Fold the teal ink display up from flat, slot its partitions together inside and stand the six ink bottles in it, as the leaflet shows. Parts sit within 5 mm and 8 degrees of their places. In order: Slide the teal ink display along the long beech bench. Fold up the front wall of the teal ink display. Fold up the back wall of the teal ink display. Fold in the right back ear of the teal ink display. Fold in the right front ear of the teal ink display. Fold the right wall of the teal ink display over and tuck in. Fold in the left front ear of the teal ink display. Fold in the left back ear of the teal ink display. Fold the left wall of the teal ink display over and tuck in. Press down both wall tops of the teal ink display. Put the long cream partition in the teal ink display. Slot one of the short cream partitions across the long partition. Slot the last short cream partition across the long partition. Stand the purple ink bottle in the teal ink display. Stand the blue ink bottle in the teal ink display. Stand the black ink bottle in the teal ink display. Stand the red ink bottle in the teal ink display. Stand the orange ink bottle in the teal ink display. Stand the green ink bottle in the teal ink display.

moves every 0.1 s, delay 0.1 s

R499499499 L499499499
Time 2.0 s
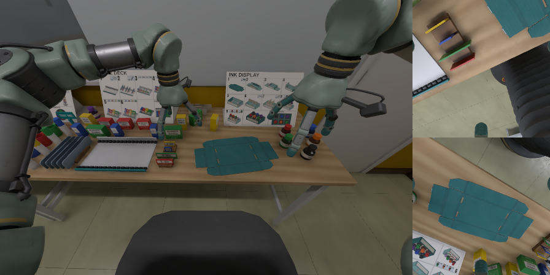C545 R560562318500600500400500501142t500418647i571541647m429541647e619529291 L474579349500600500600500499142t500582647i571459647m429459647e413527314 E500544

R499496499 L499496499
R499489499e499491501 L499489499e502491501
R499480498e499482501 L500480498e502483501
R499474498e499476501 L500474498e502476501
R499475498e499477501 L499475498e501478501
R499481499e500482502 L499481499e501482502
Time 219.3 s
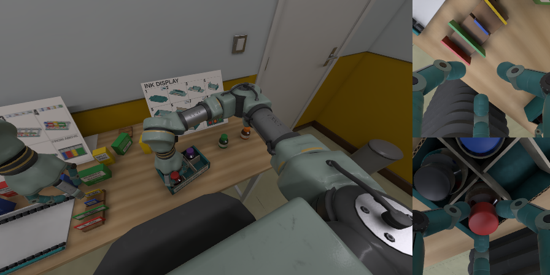C548 R470625314500600500581500441034t500477646i523514646m479513646e532562345 L403601289500600500484500599039t500528646i524486647m476486647e362538232 E475547

R507459504
R520455515i500499500
R535463526e544476505
R549478538e560485503
R557490544e568492499
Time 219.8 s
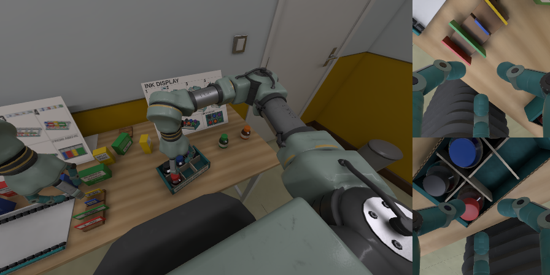C548 R478609321500600500581500441040t500472646i525514646m476514646e541551347 L404601289500600500484500599039t500528646i524486647m476486647e362538232 E475547

R560497546e572496495
R560499546
R559499546
R559501546
R559499546
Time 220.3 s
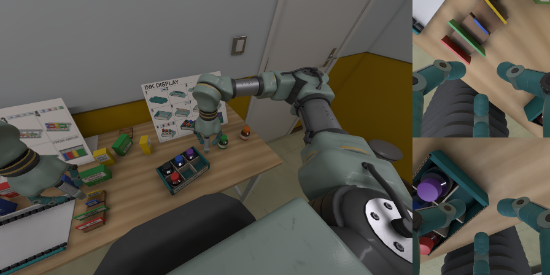C548 R505610342500600500581500441040t500472646i525514646m476514646e573550343 L403602289500600500484500599039t500528646i524486647m476486647e361539232 E475547

R559498546
R559498546
R559499547
R559499546
R558499546
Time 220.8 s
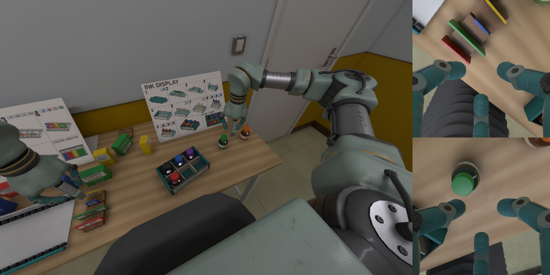C548 R532610364500600499581500441040t500472646i525514646m476514646e595548334 L403602289500600500484500599039t500528646i524486647m476486647e361539232 E475547

R556500545
R552504541
R535515527
R516524512
R503521501501499499500
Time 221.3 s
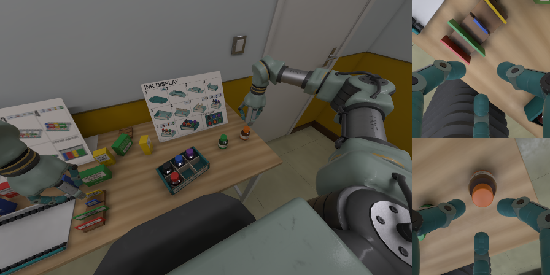C548 R555613382499600499581500441040t500472646i525514646m476514646e601549329 L403602289500600500484500599039t500528646i524486647m476486647e361539232 E475547

hold
hold
R499499498
hold
R500501498
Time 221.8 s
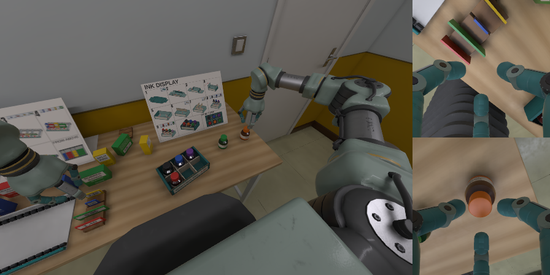C548 R555618382500600500581500442040t500472646i525514646m476514646e602551329 L403602289500600500484500599039t500528646i524486647m476486647e361539232 E475547

R499508497
R499516496
R499522497
R500521498
R500514499
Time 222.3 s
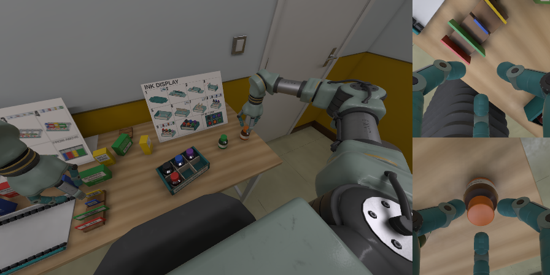C548 R555624381500600500581500442040t500472646i525514646m476514646e602554329 L403602289500600500484500599039t500528646i524486647m476486647e361539232 E475547

hold
hold
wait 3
R499498498
hold
R499498498
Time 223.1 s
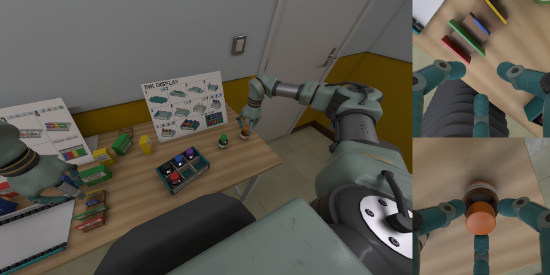C548 R555627381500600500581500442040t500472646i525514646m476514646e601556329 L403602289500600500484500599039t500528646i524486647m476486647e361539232 E475547

hold
hold
Rt500504500i496498500m503498500
R500497499
Rt500504500i496498500
Rt500504500i496498500m503498500
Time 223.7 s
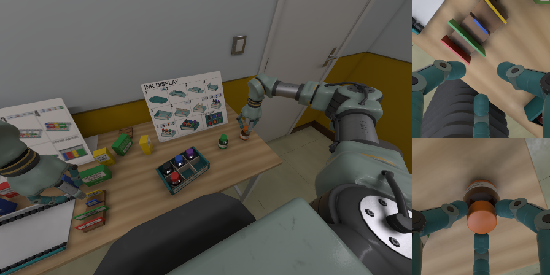C548 R554627381500600500581500442034t500476646i522512647m478513646e601555329 L403602289500600500484500599039t500528646i524486647m476486647e361539232 E475547

Rt500504500i496498500m503498500
Rt500504500i499500500m503498501
R499498498t500499500m503498501
Rm504498501
R500498498t500507497i491494496m506496496
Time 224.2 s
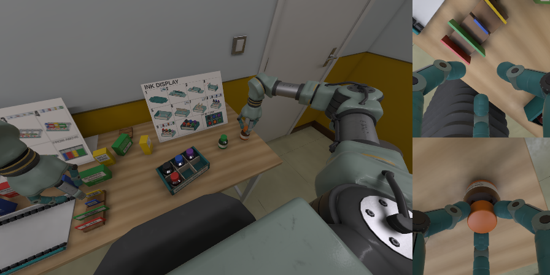C548 R554626381500600500581500442030t500477647i521512647m481511647e601555329 L403602289500600500484500599039t500528646i524486647m476486647e361539232 E475547

R500495499t500513495i484490492m513492492
R500478499t500513495i483491492m513492492
R500458499m513493493
R500443498t500513495i484490492m514493493
R497441496
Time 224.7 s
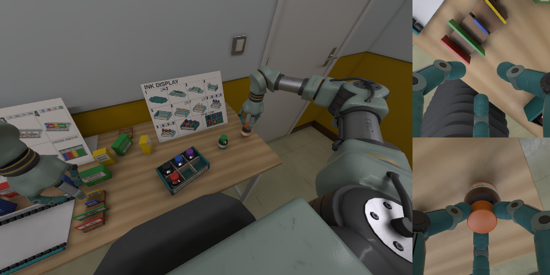C548 R554617381500600500581500442026t500479646i519512646m483510646e602553329 L403602289500600500484500599039t500528646i524486647m476486647e361539232 E475547

R487445488t500514494i482489491m516492492
R473452478t500515493i480488489m517490491
R458468466t500516492i478487488m518490490
R446484457
R441496452
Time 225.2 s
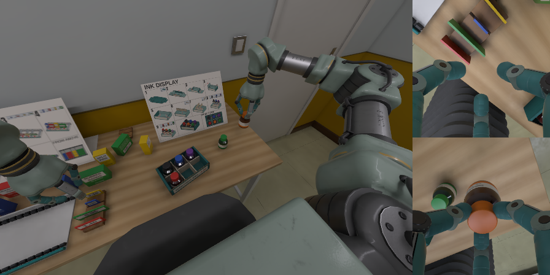C548 R543596373500600501581500442025t500480646i519512646m483510646e600543329 L403602289500600500484500599039t500528646i524486647m476486647e361539232 E475547

R439498451
R440499451
R440499451
R440498451
R440498451
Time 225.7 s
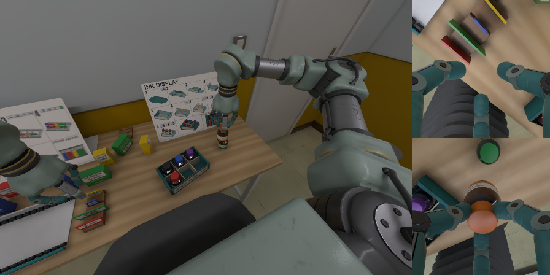C548 R515596351501600501581500442025t500480646i519512646m483510646e586543337 L403602289500600500484500599039t500528646i524486647m476486647e361539232 E475547

R440498450
R441500451
R444504454
R451511460499501501500
R466520471
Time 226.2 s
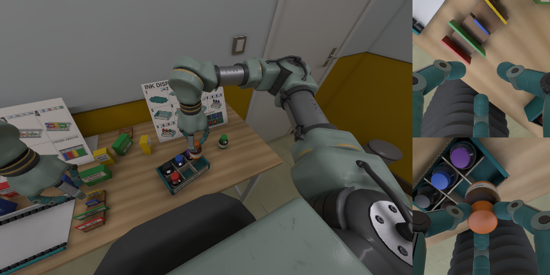C548 R488597329501600500581500442025t500480646i519512646m483510646e558544346 L403602289500600500484500599039t500528646i524486647m476486647e362539232 E475547

R482529484
R494533494
R500531498
R502520499
hold
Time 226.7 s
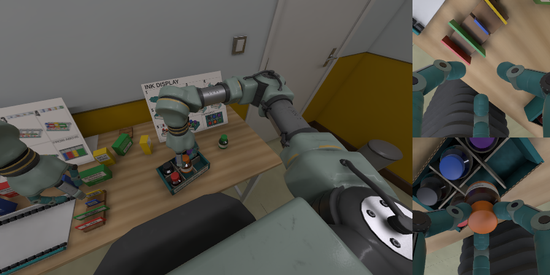C548 R480611323500600500581500441025t500480646i519512646m483510646e546553347 L403602289500600500484500599039t500528646i524486647m476486647e362539232 E475547

Ri478487488m518491491
hold
hold
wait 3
R502499500
hold
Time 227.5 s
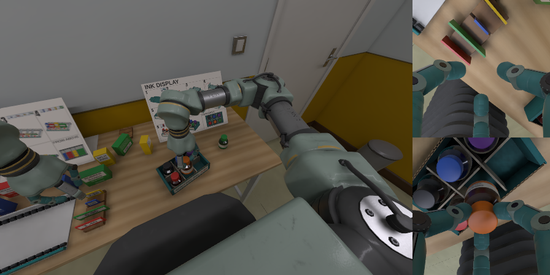C548 R481612323500600500581500441025t500480646i519512646m483510646e547555347 L403602289500600500484500599039t500528646i524486647m476486647e362539232 E475547

hold
hold
R500501499
R500505498
R500513498
R501520499
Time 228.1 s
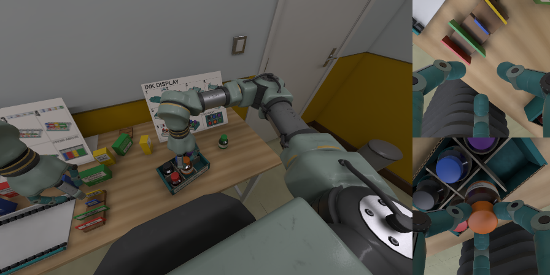C548 R480613323500600500581500441025t500480646i519512646m483510646e547556347 L403602289500600500484500599039t500528646i524486647m476486647e362539232 E475547

R501524499
R501524499
R501520499i478487487m518492491
R501515499
R501508499
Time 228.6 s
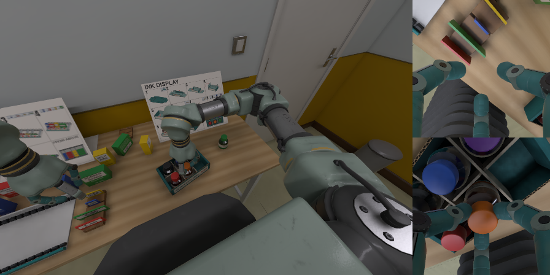C548 R480624323500600500581500441025t500480646i519512646m483511646e547563346 L403602289500600500484500599039t500528646i524486647m476486647e362539232 E475547

hold
hold
hold
Rt500512495i483490492m514494494
R502499500t500504498i494496497m505498498
Rt500499500i501500500m499500500
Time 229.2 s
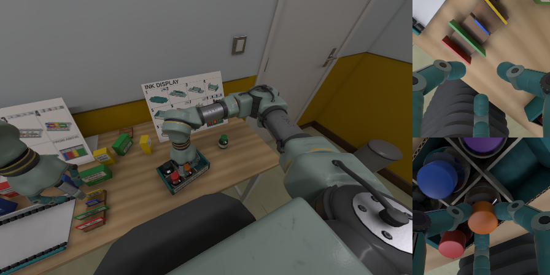C548 R480626323500600500581500441026t500480646i519513646m482511646e546564346 L403602289500600500484500599039t500528646i524486647m476486647e362539232 E475547

R502499500t500498500i502501500m499501500
Rt500497500i503501500m498501500
R502496500t500496500i503502500m497502500
R502479501t500495500i503501500m496502500
R505462504i502500500m496502500
R515455514t500497500
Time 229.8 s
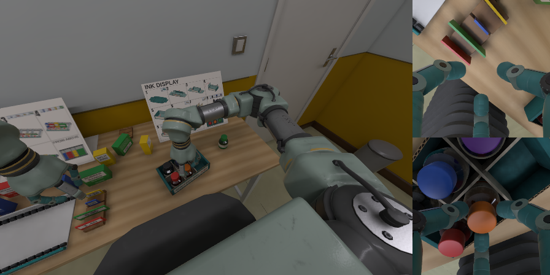C548 R481624323500600500581500441035t500475646i523515647m478513647e547563346 L403602289500600500484500599039t500528646i524486647m476486647e362539232 E475547

R528462525m499500500
R539476538i501500500
R547489546t500500501
R550497550
R551499550
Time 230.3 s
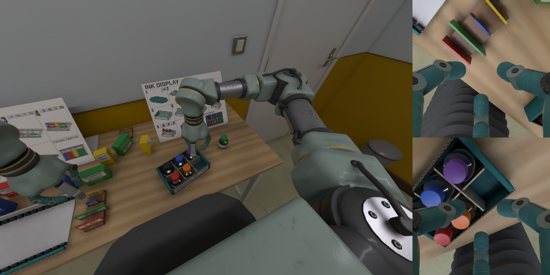C548 R493610336500600500581500441040t500472646i524514647m476514647e563551346 L403602289500600500484500599039t500528646i524486647m476486647e362539232 E475547

R550499549
R549499549
R547501547
R543506542
R529516527
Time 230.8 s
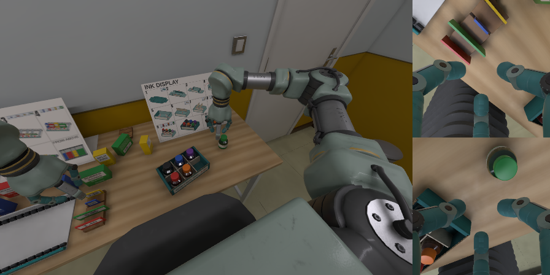C548 R516610360499600499581500441040t500472647i524514647m476514647e584549339 L403602289500600500484500599039t500528646i524486647m476486647e361539232 E475547

R513524512
R502520501
R499509499
hold
hold
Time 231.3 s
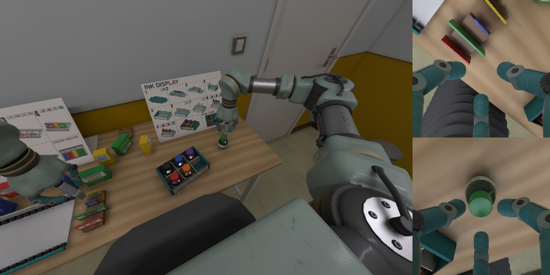C548 R523618367500600499581500441040t500472647i524514647m476514647e588553337 L403602289500600500484500599039t500528646i524486647m476486647e361539232 E475547

hold
hold
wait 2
R499498498
hold
hold
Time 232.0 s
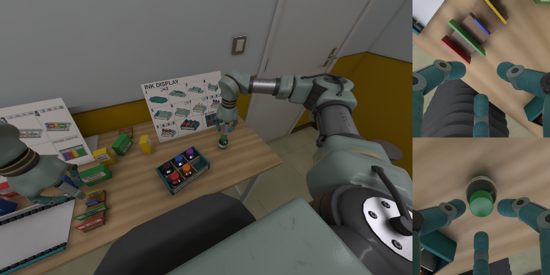C548 R523618367500600500581500441040t500472647i524514647m476514647e587553338 L403602289500600500484500599039t500528646i524486647m476486647e361539232 E475547

hold
R500508498
R500518497
R501524497
R501522498
R501514499501500500500
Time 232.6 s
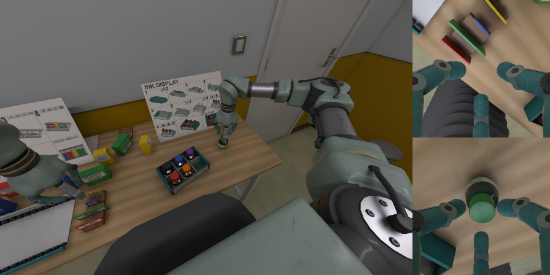C548 R523623366500600499581500441040t500472647i524514647m476514647e587556338 L403602289500600500484500599039t500528646i524486647m476486647e361539232 E475547

hold
R500500499
hold
hold
R500498499t500506500i496497500m504497500
hold
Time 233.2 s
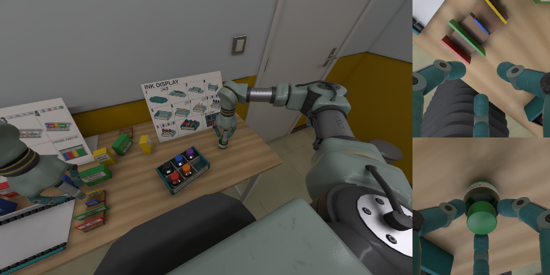C548 R523627366500600500581500441039t500473647i524514647m476514647e587558338 L403602289500600500484500599039t500528646i524486647m476486647e361539232 E475547

R500497499t500506500i496497500m504498500
Rt500506500i495498500m505498500
Rt500501500i495498500m505498500
Rt500500499i500500499m502499500
Rt500508496i492495496m507495496
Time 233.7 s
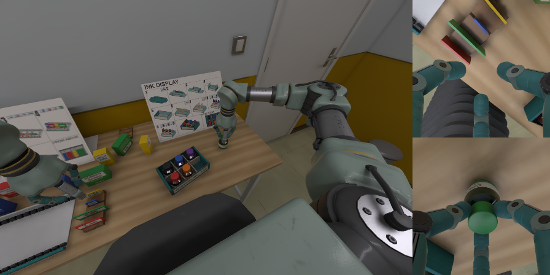C548 R523626366500600500581500441029t500478648i520512648m481511647e587558338 L403602289500600500484500599039t500528646i524486647m476486647e361539232 E475547

R501498499t500515494i484491492m514492492
Rt500517493i481489490m517490490
R500494499t500512495i485491493m514492493
R500478499i485490492
R500460499
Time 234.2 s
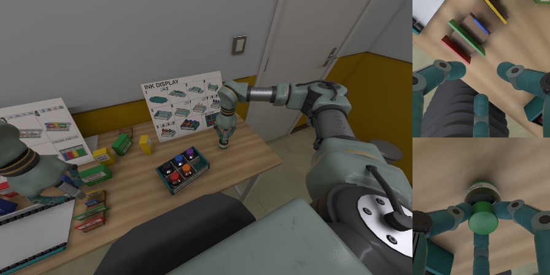C548 R523626366500600500581500441026t500481646i519512647m482510646e587557338 L403602289500600500484500599039t500528646i524486647m476486647e361539232 E475547

R500447499t500512495i484489492m515492493
R499444497
R492445489t500514494i482488490m517491491
R482451479t500516493i480487489m518489490
R469466465t500516492i479487488m519489489
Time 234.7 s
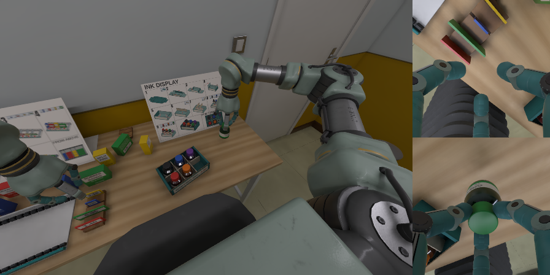C548 R521602364500600500581501441026t500481647i520511646m482511646e587546337 L403602289500600500484500599039t500528646i524486647m476486647e361539232 E475547

R459482453
R453494446
R452499445
R455506450
R462513456
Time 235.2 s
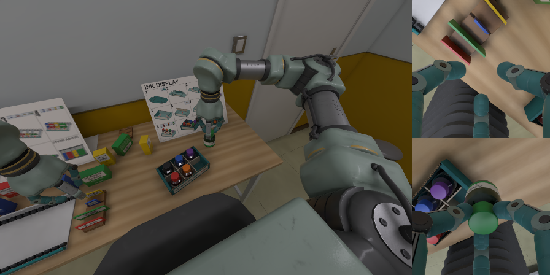C548 R502596343500600501581500441025t500481646i519512646m482511646e574542342 L403602289500600500484500599039t500528646i524486647m476486647e362539232 E475547

R475522470
R487528483499499501500
R496531494
R500530498
R502519499500500500500
